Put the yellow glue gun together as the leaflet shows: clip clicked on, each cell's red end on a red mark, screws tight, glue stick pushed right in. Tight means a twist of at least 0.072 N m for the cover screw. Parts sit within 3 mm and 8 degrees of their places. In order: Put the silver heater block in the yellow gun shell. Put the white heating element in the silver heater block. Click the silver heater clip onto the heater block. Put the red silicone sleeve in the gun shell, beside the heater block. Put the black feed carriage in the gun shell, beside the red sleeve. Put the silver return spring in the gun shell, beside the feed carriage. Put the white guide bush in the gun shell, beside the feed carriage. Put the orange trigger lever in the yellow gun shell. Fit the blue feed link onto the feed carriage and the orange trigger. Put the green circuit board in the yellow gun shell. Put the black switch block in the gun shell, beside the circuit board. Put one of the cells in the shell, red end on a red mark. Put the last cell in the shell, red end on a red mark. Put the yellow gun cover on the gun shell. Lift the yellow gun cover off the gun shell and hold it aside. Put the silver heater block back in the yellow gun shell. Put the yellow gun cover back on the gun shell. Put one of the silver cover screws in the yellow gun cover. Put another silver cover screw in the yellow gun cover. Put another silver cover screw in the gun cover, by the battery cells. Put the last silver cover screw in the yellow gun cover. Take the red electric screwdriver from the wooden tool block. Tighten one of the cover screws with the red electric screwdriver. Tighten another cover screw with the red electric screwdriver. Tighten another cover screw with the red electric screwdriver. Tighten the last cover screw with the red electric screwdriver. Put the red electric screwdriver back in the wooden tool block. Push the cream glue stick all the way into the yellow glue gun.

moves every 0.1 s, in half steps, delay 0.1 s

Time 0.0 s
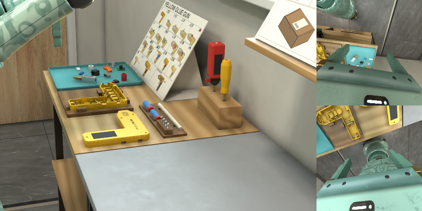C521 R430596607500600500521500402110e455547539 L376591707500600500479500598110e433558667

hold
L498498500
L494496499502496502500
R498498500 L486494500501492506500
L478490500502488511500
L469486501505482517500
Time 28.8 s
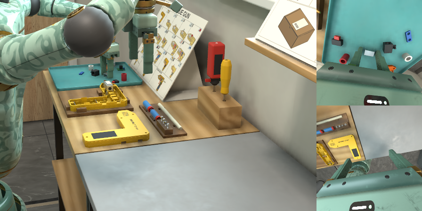C521 R491596550500600500531500405110e469559483 L454656713499600500444499583039e384590722

hold
hold
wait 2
L498480500
L498460498500498498500
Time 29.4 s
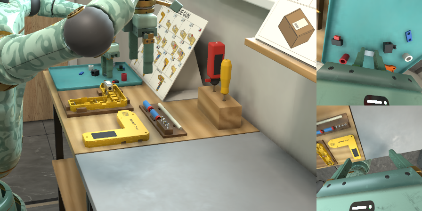C521 R491596550500600500531500405110e469559483 L454656713499600500444499583026e384590722

L499450496500490500500
L499450492500480500500
L502452476500466500500
L503456456500454500500
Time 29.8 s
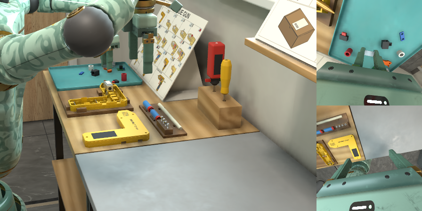C521 R491596550500600500531500405110e469559483 L454646712500600501438500578026e383587723

L507468434500446502500
L507482418500440502500
L508494412500436500500e537496494
L509498410498436500500
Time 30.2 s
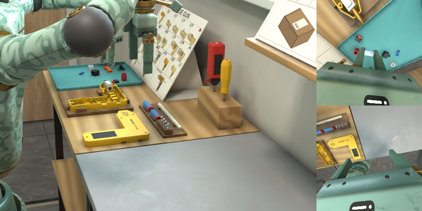C521 R491596550500600500531500405110e469559483 L456639699499600502412499547026e388586722

L509498410498436500500
L506500412498436500500
L507504422498444500500
L506508436498452500500
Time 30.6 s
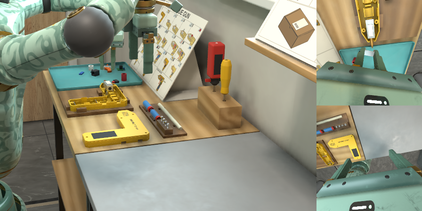C521 R491596550500600500531500405110e469559483 L458639679499600502400499499026e400586719

L503516458498466500500
L500518478500478498500
L499514492500488498500
L501510496
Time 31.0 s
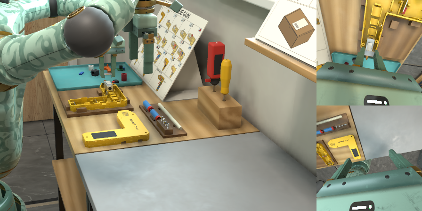C521 R491596550500600500531500405110e469559483 L459642669499600501404500471026e406590717

L500506498
L500504500
hold
hold
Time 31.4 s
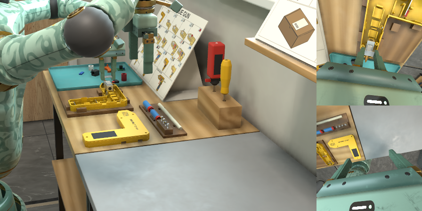C521 R491596550500600500531500405110e469559483 L460644669499600501405500470026e407591717

hold
L498500500
hold
L498500502
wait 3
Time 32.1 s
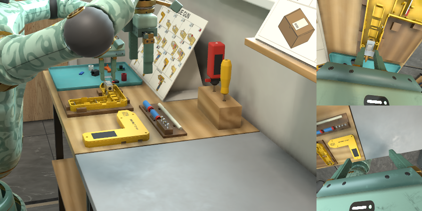C521 R491596550500600500531500405110e469559483 L459644669499600501405500470026e406591717

L500502498
L500506498
L500510500
L498510500
L498510500
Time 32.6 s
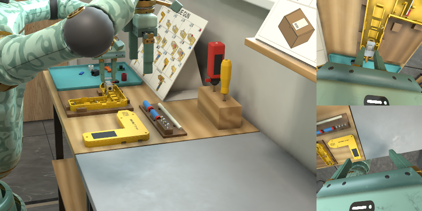C521 R491596550500600500531500405110e469559483 L460645669499600501405500470026e407592717

L500510500
L500508500
L498506500
hold
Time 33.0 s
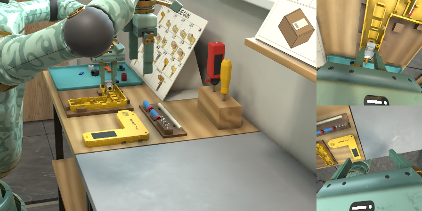C521 R491596550500600500531500405110e469559483 L460648669499600501405500470026e407593717

hold
hold
L500506500
L500510500
L500514500
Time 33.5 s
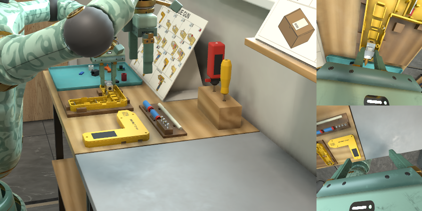C521 R491595550500600500531500405110e469559483 L459648669500600501405500470026e406593717

L500516500
hold
hold
L498506500
L498500500
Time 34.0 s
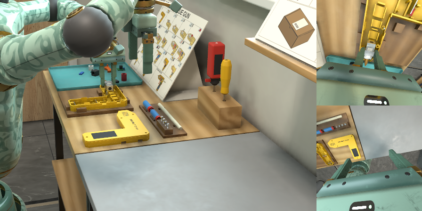C521 R491596550500600500531500405110e469559483 L460649669500600501405500470026e407593716

L498498500
hold
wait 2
L500498500500500500510
L500498500500500500504
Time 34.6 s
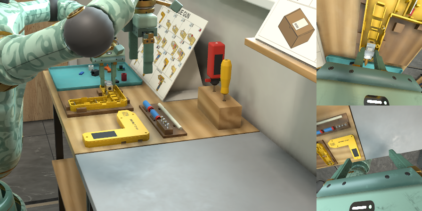C521 R491596550500600500531500405110e469559483 L459649669499600501405500470026e407593717

hold
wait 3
L498498500
L498496500
hold
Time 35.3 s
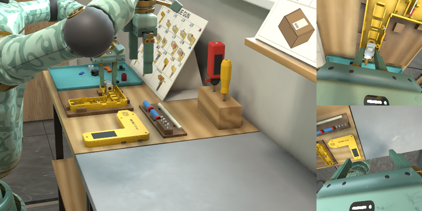C521 R491596550500600500531500405110e469559483 L459648669499600501405500470030e407593717

hold
hold
L500482500502500500500
L501468504504500501500
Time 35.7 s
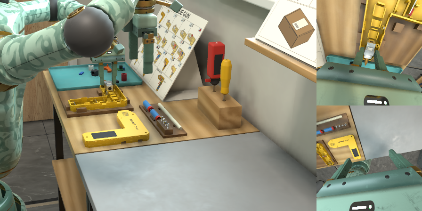C521 R491596550500600500531500405110e469559483 L459648669499600501405500470030e407593717

L506464523515500505500
L515470547529500509500
L525482571540500513500
L532492590548500516500
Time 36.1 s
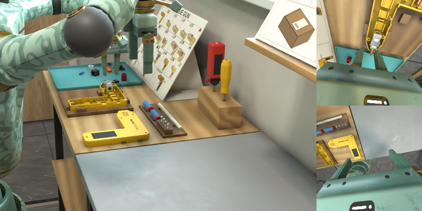C521 R491596550500600500531500405110e469559483 L462641676495598517405500470030e410586715

L535498597548500516500
L532502592546500514500
L526508575541502511500e538468468
L521514558533502507500
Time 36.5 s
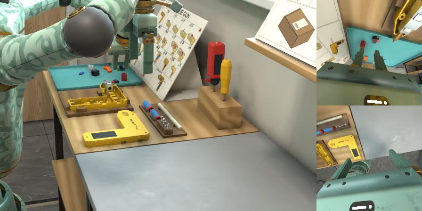C521 R491596550500600500531500405110e469559483 L469641697483586548405498470030e419577709

L513518534523500506500
L505522517515500505500
L501518506510502502500
L500508502
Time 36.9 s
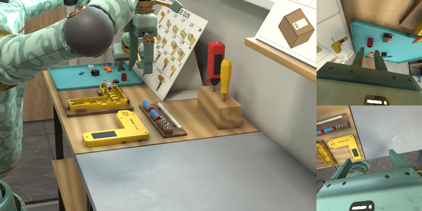C521 R491596550500600500531500405110e469559483 L471645704479576561405499470030e425576704

L498502500
L498502500
hold
hold
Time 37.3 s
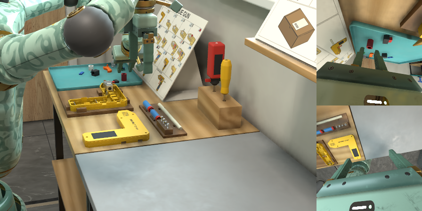C521 R491596550500600500531500405110e469559483 L471646704480576562405499470030e425577704

hold
L500510500500498500500
L500522502
L500526500
L500526500
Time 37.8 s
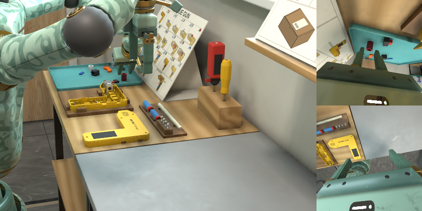C521 R491596550500600500531500405110e469559483 L471649704479576562405499469030e426578704

L498522500
L498514500
L498510500
hold
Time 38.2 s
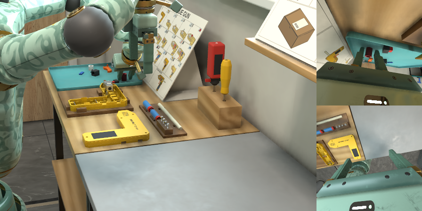C521 R491596550500600500531500405110e469559483 L471654704479576562405499469030e427582704

L500502500
L500500500500500500486
hold
hold
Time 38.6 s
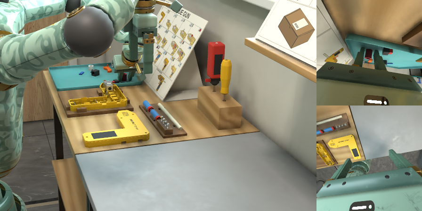C521 R491596550500600500531500405110e469559483 L471655704479576562405499469019e427582703

hold
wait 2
L498480500
L498462500498500500500
L498454498490500496500
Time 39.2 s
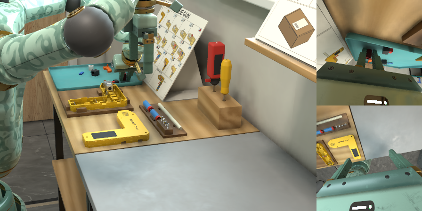C521 R491596550500600500531500405110e469559483 L471653704479576562405499470018e427581704

L497454493481500495500
L495458479467500491500
L492464462458500487500
L489474445448500483500
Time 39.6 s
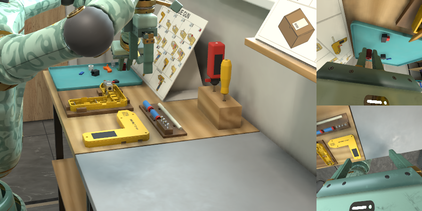C521 R491596550500600500531500405110e469559483 L471644701483585550405499470018e420576708

L487484433440500482500
L486492427436500481500
L486498425436498481500
L486500425436498481500
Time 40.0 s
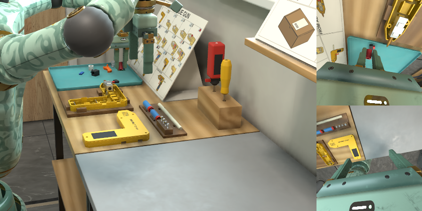C521 R491596550500600500531500405110e469559483 L469640687496599510404499470018e407582716

L484498422435500479500
L484498422435500479500
L486500425436500481500
L487504431440500484500
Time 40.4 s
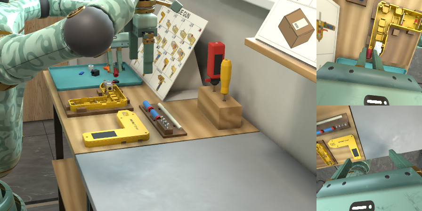C521 R491596550500600500531500405110e469559483 L466639671512592463405500470018e394592721

L489508442448498485500
L492514460460498487500
L495518479471498491500
L498516489485500495500
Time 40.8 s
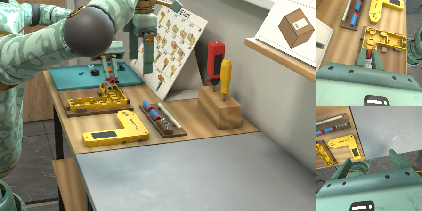C521 R491596550500600500531500405110e469559483 L464641658522570432405500470018e385600722

L499512496
L498508498
L498504500
L498502500
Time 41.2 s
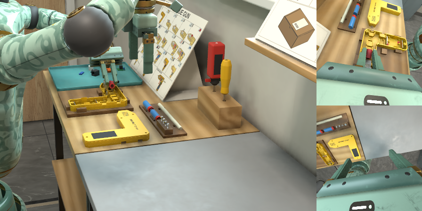C521 R491596550500600500531500405110e469559483 L464644657523565428405500470018e384602721

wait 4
L500500500
hold
hold
hold
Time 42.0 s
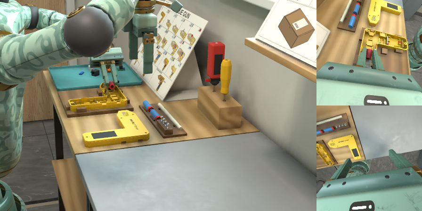C521 R491596550500600500531500405110e469559483 L464645657523565428405500470018e384602721

L498500498506500501500
L498502498515500505500
L499506496517500505500
L499508496513500504500
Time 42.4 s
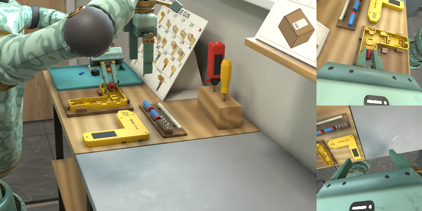C521 R491596550500600500531500405110e469559483 L463645657522569431405500470018e385601721

L498510498510500504500
L500510500
L498508500
L498506500
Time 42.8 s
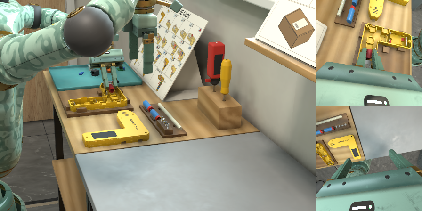C521 R491596550500600500531500405110e469559483 L463648656520575437405500470018e387601721

L500502498
L501500496
hold
hold
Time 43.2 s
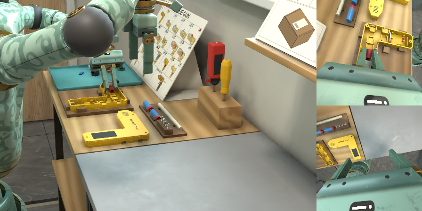C521 R491596550500600500531500405110e469559483 L463648656520575437405500470018e387602721

L498498500500500500504
hold
hold
L500500500
hold
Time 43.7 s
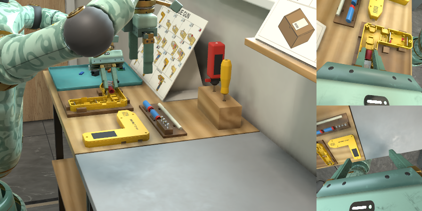C521 R491596550500600500531500405110e469559483 L463648656520575437405500470022e387602721

hold
hold
hold
hold
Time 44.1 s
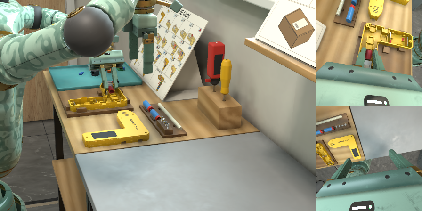C521 R491596550500600500531500405110e469559483 L463648656520575437405500470022e387602721

hold
hold
hold
hold
